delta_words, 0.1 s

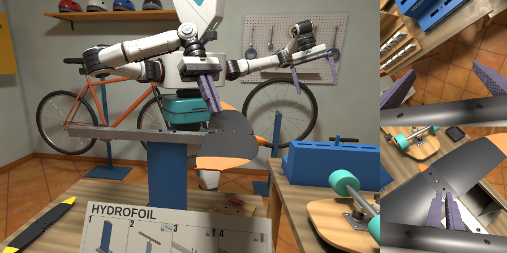R 75 136 656, 32 82 -48, -83 0 -56, 9. L 543 105 1001, 22 94 -27, -81 33 48, 128. Base. Camera 588, 0 27 96, 100 -1 0

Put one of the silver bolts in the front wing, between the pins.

R right 5 down 2 near 8 close 9 L right 0 B500500500
